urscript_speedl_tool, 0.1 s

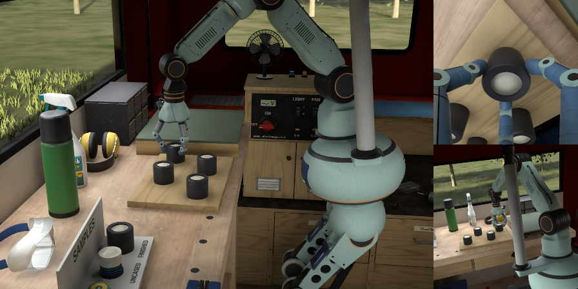R -127 542 1525, 0 100 0, 100 0 8, 52, tips 0 -34 146, 30 18 146, -28 17 146. Base. Camera 609, 0 33 94, 100 0 0

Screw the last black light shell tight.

speedl(in_tool([-0.001, -0.001, -0.004, 0.00, 0.00, 1.82]), a=5)
rq_move(188)
set_thumb([0.000, 0.000, 0.000])
set_index([0.000, 0.000, 0.000])
set_middle([0.000, 0.000, 0.000])
set_base([0.000, 0.000, 0.00])
